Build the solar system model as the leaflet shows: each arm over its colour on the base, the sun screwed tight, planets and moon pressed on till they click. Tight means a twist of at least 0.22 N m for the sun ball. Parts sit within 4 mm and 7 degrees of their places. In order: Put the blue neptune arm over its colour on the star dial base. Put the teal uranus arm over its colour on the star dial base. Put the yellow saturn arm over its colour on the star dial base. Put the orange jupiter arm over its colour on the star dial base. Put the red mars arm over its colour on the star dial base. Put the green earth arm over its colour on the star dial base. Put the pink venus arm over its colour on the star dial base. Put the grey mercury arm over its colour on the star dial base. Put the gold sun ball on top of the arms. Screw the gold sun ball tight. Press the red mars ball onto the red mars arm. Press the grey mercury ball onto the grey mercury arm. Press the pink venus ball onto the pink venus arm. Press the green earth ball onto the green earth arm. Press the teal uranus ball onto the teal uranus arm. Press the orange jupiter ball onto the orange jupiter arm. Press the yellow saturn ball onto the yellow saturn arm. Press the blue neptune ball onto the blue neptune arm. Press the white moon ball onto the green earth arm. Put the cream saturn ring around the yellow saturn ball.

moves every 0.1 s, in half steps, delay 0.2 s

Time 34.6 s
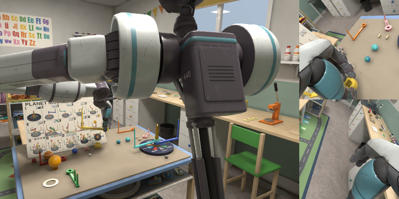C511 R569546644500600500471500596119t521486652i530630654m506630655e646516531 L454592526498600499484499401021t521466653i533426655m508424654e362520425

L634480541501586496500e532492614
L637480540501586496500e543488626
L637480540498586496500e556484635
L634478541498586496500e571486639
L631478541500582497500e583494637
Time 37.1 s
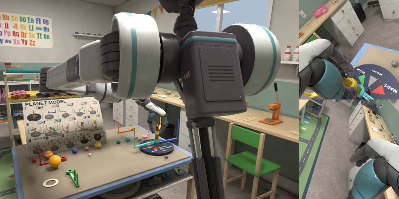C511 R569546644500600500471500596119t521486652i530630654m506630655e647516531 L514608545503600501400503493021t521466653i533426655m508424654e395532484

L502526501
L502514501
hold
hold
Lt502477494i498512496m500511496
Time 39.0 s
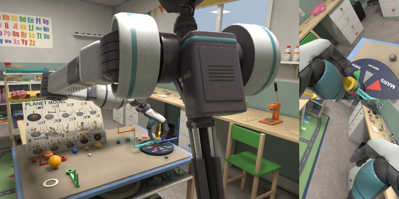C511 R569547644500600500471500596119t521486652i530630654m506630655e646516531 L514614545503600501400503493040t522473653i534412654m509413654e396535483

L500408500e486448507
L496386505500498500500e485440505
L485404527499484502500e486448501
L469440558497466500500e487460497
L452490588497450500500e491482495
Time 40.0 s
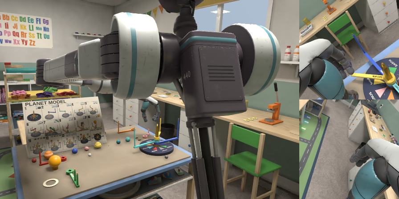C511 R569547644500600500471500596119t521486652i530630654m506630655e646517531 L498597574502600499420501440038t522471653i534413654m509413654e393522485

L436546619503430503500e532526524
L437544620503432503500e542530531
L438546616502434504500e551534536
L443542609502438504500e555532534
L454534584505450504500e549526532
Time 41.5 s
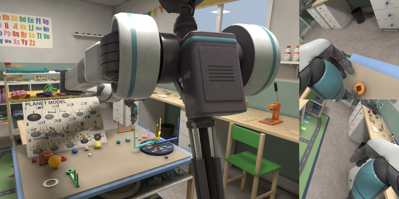C511 R569547644500600500471500596119t521486652i530630654m506630655e647517531 L474615618500600500496500400038t522471653i534413654m509413654e411533497

L502558501e516526500
L502550501e514520502
L502534501
hold
L500504500
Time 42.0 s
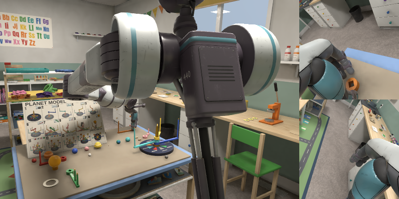C511 R569547645500600500471500596119t521486652i530630654m506630655e647517531 L475627618500600500495500400038t522471653i534413654m509413654e415539497

Lt500497500i500503500m500503500
Lt500495500i500504500m500504500
Li500504500m500504500
Lt500495500i500504500m500504500
Lt500494499i500504500m500504500
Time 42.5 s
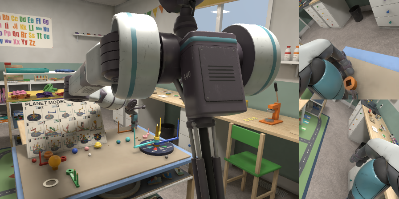C511 R569547644500600500471500596119t521486652i530630654m506630655e646517531 L475627617500600500495500400034t521471653i534416654m509416654e415539497

Li500504500m500504500
Lt500493499i500504500m500504500
Li500504500m500504500
Lt500501500i500505500m500499500
Li500505500
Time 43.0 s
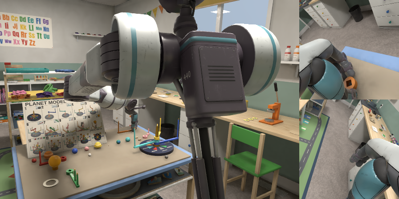C511 R569547644500600500471500596119t521486652i530630654m506630655e647517531 L475627618500600500495500400026t521467653i534421655m509421654e415539497

Lt500494499i499502499m500503499
Lt502482496i499507497m500509497
Lt503471492i498511496m500513495
Lt504469490i498513495m499513494
Lt503470490i498513496m499513495
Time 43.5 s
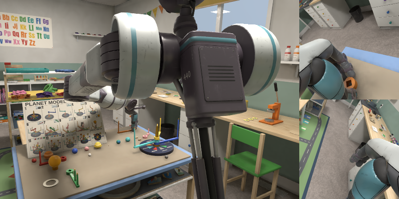C511 R569547644500600500471500596119t521486652i530630654m506630655e646517531 L475627618500600500495500400023t521466653i534424654m509422654e415539497

Lm499514495
hold
hold
L500484500
L501462496500502500500
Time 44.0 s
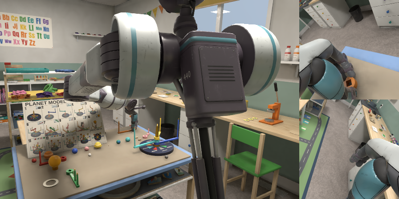C511 R569547644500600500471500596119t521486652i530630654m506630655e647517531 L475627618500600500495500400021t521465653i534424654m509422654e415539497

L510434479500506500500
L523420454500514500500e456456484
L538426427500524500500e447456476
L548442407498530499500e447464470
L554458396497532500500e451474468
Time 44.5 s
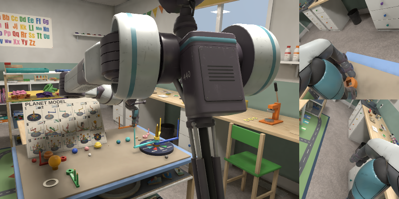C511 R569546645500600500471500596119t521486652i530630654m506630655e647516531 L479612609500600501486501401021t522464653i534424654m509422655e406531494

L554456396497534500500e457474471
L556456395496534499500e461474472
L556454395496534499500e467472474
L557454393497534500500e471472478
L557458393497534500500e476472482
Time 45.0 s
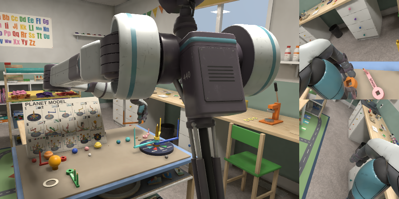C511 R569547645500600500471500596119t521486652i530630654m506630655e647517531 L493600583500600501458501409021t522464653i534424654m509422655e395525486

L556458395496534499500e479472485
L554456396496534499500e483472489
L552458399496532499500e488474492
L548462407497530500500e491474498
L540470429498524499500
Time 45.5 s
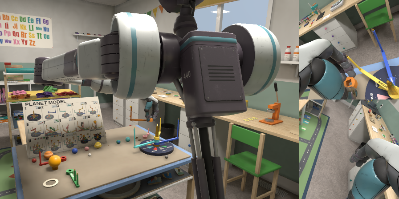C511 R569547644500600500471500596119t521486652i530630654m506630655e646517531 L506589558499600501435501424021t522464653i534424654m509422655e390518482

L527482450496516499500
L514490475496508499500
hold
hold
hold
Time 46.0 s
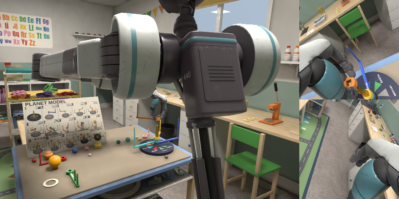C511 R569547644500600500471500596119t521486652i530630654m506630655e647517531 L514584544500600500424500435021t522464653i534424654m509422655e389516482

L500512500501502498500
L500526500505502497500
L500540500505500497500
L499546502504500498500
L499552502e504528495
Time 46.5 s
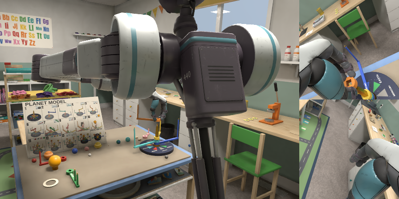C511 R569547644500600500471500596119t521486652i530630654m506630655e647517531 L514588545502600502424503435021t522464653i534424654m509422655e389520481

L502554501t502472491m499515493e505528497
L502556501e505530497
L501556498e505534497
L500552500e505530497
L502544501e505526497
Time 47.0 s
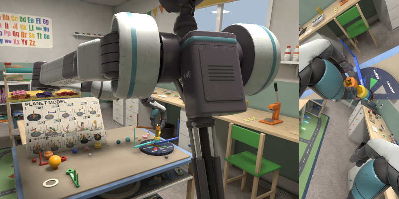C511 R569547644500600500471500596119t521486652i530630654m506630655e646517531 L514603545502600503424503435021t522465653i534424654m508422654e390528480

L502534501e504520498
L502524501e503516497
L502514501e501510498
Le501504498
hold
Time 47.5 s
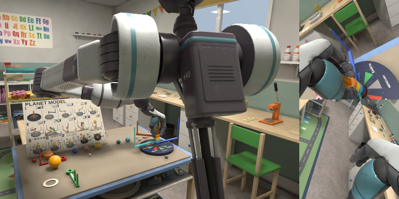C511 R569546644500600500471500596119t521486652i530630654m506630655e646516531 L514610544502600503424503436021t521465653i534424654m508423654e391532479

hold
Lt502478494i498509497m500510496
Lt500492498i499503499m500504499
Lt500501500i500499500m500499500
hold
Li500499500m500499500
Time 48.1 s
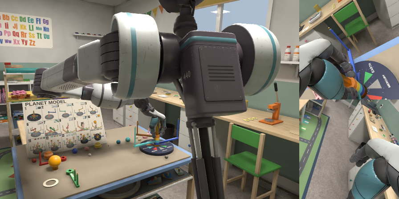C511 R569547644500600500471500596119t521486652i530630654m506630655e647516531 L514610545502600503424503436023t521467653i534424654m508422654e391532479

Lt500499500i500499500m500499500
L499502502t500501500i500497500m500497500
Lt500505500i500491500m500492500
Lt501506499i500491500
hold
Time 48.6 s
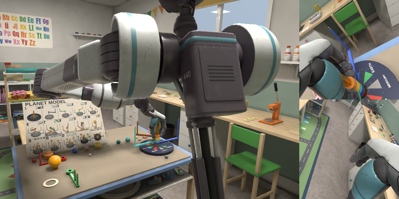C511 R569547644500600500471500596119t521486652i530630654m506630655e647516531 L514611545502600503424503435030t521470653i534420654m508418654e391532479

Lt501500500
Lt500498500m501499500
L500496500
L500476500
L500450500
L500416500e489448507
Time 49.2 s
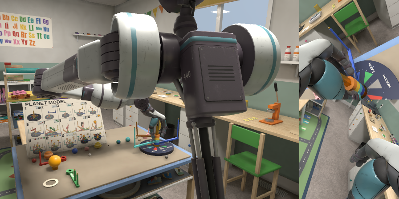C511 R569547644500600500471500596119t521486652i530630654m506630655e647517531 L514610545502600503424503435038t522472653i534413654m509413654e391532479

L497392497e485430505
L481382492500508500500e474420491
L456398481500516500500e459422468
L418438470499528502500
L389480461497538500500
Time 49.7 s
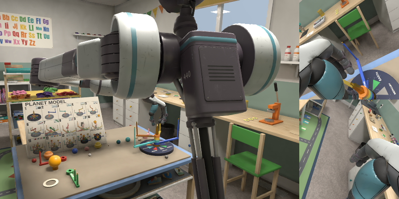C511 R570547645500600500471500596119t521486652i530630654m506630655e647516531 L511586544502600504421504438038t522472653i534413654m509413654e385515477

L375504456497542500500
L373510455497542500500e442496398
L376512454496542502500e453500407
L376512454496544502500e460506411
L376518454496544502500e468508420
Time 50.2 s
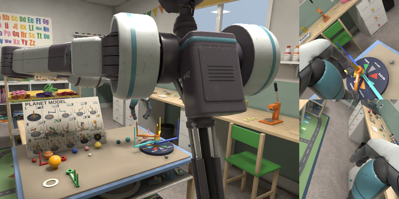C511 R569546644500600500471500596119t521486652i530630654m506630655e646516531 L482582533502600504405503468038t522472653i534413654m509413654e369510452

L375520456497542500500e476504430
L377528456496542502500e481506439
L376530457497542503500e486504449
L378536459497542503500
L379542457496540502500
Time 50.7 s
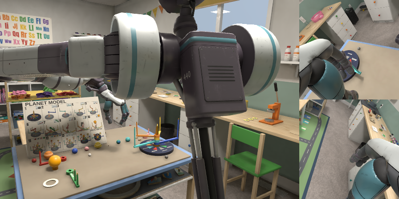C511 R569546644500600500471500596119t521486652i530630654m506630655e647516531 L450587521502600503400501505038t522472653i534413654m509413654e363512433

L380544458497540503500e493506468
L382546457497540503500e495502475
L382548457497540503500e497502479
L382548457497540503500e499506486
L388554459497538503500e499508489
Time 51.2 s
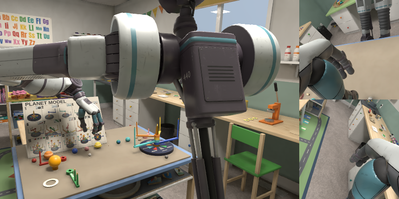C511 R569547644500600500471500596119t521486652i530630654m506630655e647517531 L419597509502600502409501541038t522472653i534413654m509413654e361513423

L399560464497534503500e500510494
L430556474497524503500
L459546486499514504500
L484528494499506504500
hold
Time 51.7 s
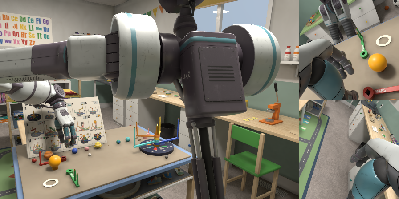C511 R569547644500600500471500596119t521486652i530630654m506630655e647517531 L395610501502600500423501564038t522472653i534413654m509413654e361516421

L500502500
hold
hold
hold
L497520500
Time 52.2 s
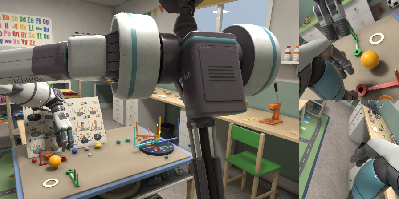C511 R569547644500600500471500596119t521486652i530630654m506630655e647517531 L394613500500600500425500566038t522472653i534413654m509413654e361516422

L496540499
L494558500
L494560500
L497552500e505514515
L498534499
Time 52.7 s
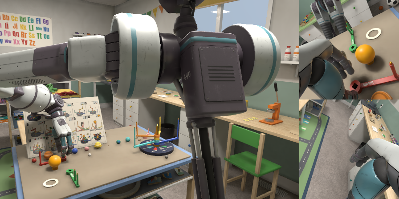C511 R569547644500600500471500596119t521486652i530630654m506630655e647517531 L393625500500600500425501566038t522472653i534413654m509413654e362520424

L499516502
L501506498
Lt500500501
Lt500498500i500503500m500503500
Lt500496500i500504500m500505500
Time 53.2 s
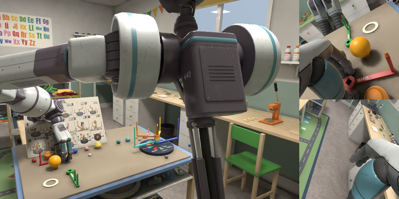C511 R569547644500600500471500596119t521486652i530630654m506630655e646517531 L393628500500600500425500566039t522472653i534413654m509413654e362521426

Lt500495500i500504500
Li500505500m500505500
Li500504500m500505500
Lt499494500i500505500m500505500
Li500505500m500505500
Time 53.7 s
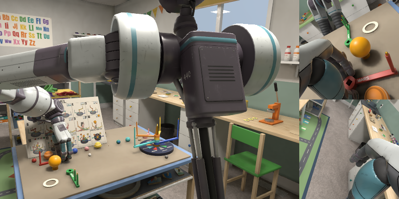C511 R569547644500600500471500596119t521486652i530630654m506630655e646517531 L392627500499600501425499566030t522471654i534420654m509421654e362521426

Lt499493500i500505500m500505500
Lt499492499i500505500m500505500
Lt500496499i500505500m499500500
Lt500490498i499502499m499503499
Lt501479495i498506498m499507497
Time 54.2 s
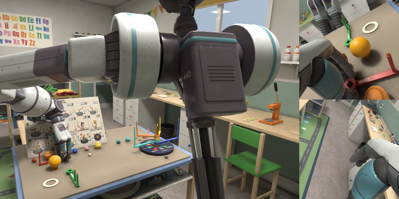C511 R569547644500600500471500596119t521486652i530630654m506630655e646517531 L392627500499600501425499566025t522470654i534426655m509424655e362521425

Lt502468491i498511496m499513495
L501506498t503465489i498513495m499513494
Li498514495m499513494
Lm500513494
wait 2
L503484497
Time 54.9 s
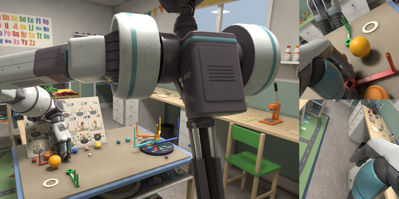C511 R569547644500600500471500596119t521486652i530630654m506630655e647517531 L392627500499600501425499566021t522468654i534426654m509426654e362521426

L508460499498498499500
L528430511498494499500
L554416517498490499500
L583422529500486500500e500478513
L602438537500484500500e504484529
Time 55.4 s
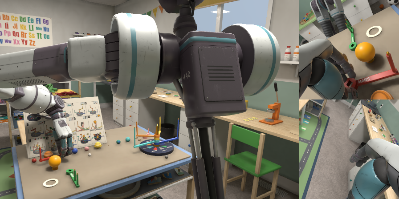C511 R569546644500600500471500596119t521486652i530630654m506630655e647517531 L396617501500600500423500563021t522467654i534426654m509426654e361518423

L614448542498482499500e507492541
L614450542498480499500e509496542
L614448542498480499500e511496546
L614448539500480497500e512498547
L615450541500480497500e514496551
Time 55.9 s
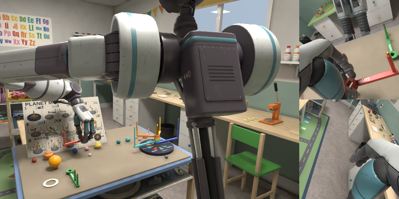C511 R569547645500600500471500596119t521486652i530630654m506630655e646516531 L424601512499600500414499550021t522467654i534426654m509426654e363515433

L615452541501480498500e519494558
L618458543501480498500e522494564
L618462543501480498500e527496567
L620468544501480498500e531498574
L621472543501480498500e536496575
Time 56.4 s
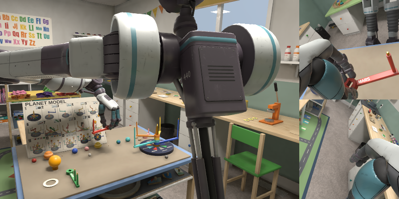C511 R569547644500600500471500596119t521486652i530630654m506630655e646517531 L454589523499600500406499534021t522467654i534426654m509426654e369513450

L624478543501478498500e540498576
L624478546501478498500e546496579
L623480544501480498500e552492584
L621482546501480498500e556490582
L620490544501478498500e562492579
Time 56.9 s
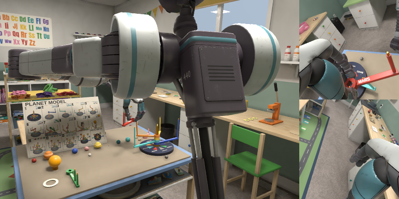C511 R569547644500600500471500596119t521486652i530630654m506630655e646517531 L486582534499600499401499516021t522467654i534426654m509426654e380512471

L611500542503480500500e562496572
L580514529504486498500e548504552
L548524517503492497500
L519520508
hold
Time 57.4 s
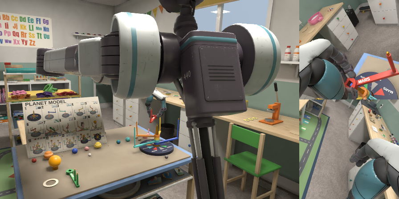C511 R570547645500600500471500596119t521486652i530630654m506630655e646517531 L513583544500600499400500500021t522467654i534426654m509426654e394511488

hold
hold
L502516501503498500500
L502532504503496500500
L500544503
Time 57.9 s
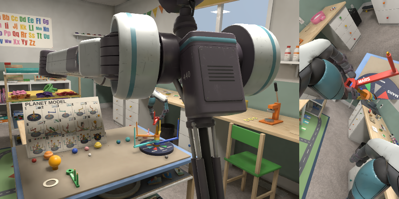C511 R569546644500600500471500596119t521486652i530630654m506630655e646517531 L514584545500600501400500499021t522467654i534426654m509426654e394512488

L500550503501498498500e504522501
L502556501
L502560501
L502558501
L500552500
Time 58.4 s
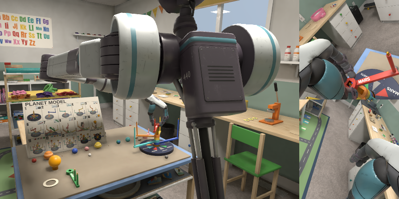C511 R569547644500600500471500596119t521486652i530630654m506630655e647517531 L514596545501600501400501497021t522467654i534426654m509426654e395520488

L500540500e506514502
L500528503e506506502
L500514503e504504501
Le502504501
hold
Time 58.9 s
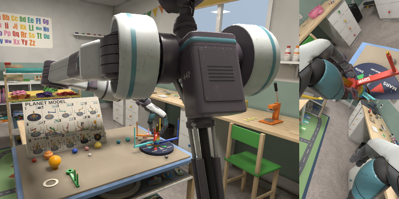C511 R569546644500600500471500596119t521486652i530630654m506630655e646516531 L514607545501600501400501498021t522467654i534426654m509426654e397524488

hold
Lt501475493i498511496m499511495
Lt500492499i499504499m500504499
Lt500501500i500499500m500499500
hold
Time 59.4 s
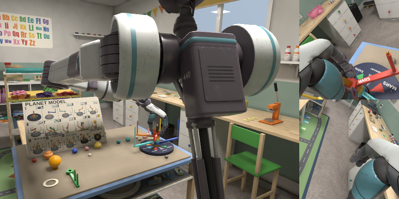C511 R569546644500600500471500596119t521486652i530630654m506630655e647517531 L514607545501600501400501498022t522469654i534426655m509426655e397524488

Li500499500m500499500
Lt500500499i500499500m500499500
Lt500502500i500497500m500497500
Lt499505500i500491500m500491500
Lt499506500i500487500m500489500
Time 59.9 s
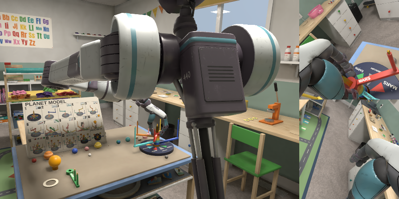C511 R569547644500600500471500596119t521486652i530630654m506630655e647517531 L514607545501600501400501498028t522471654i534422655m509423654e397524488

Lt499503500i499491500
Lt500499500i499497500
Lt500497500
L501496498t500496500
L501476498
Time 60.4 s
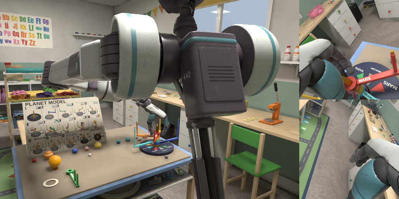C511 R569547644500600500471500596119t521486652i530630654m506630655e647517531 L514607545501600501400501498041t522474654i533413655m510413655e397524488

L500452500
L499418502
L495394496499498502500e485440495
L471394478499496502500e465434476
L446414459499494502500e445446448
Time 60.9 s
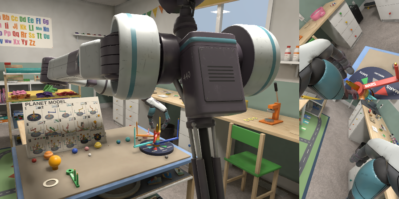C511 R569547645500600500471500596119t521486652i530630654m506630655e647517531 L514592545501600502400501497038t522471654i533413655m510413655e394516487

L417456437497492500500e425474418
L399484427498492499500e418486396
L392506421498490499500e418498380
L393506422497490500500e423496374
L394508420497490500500e434494370
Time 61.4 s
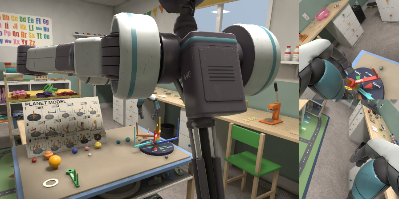C511 R569547644500600500471500596119t521486652i530630654m506630655e647517531 L493580530501600502401501490038t522471654i533413655m510413655e376508465

L394510420497490500500e443496364
L393512422497488500500e449498354
L393518422497488500500e462498357
L394524420497490500500
L397528423497490500500
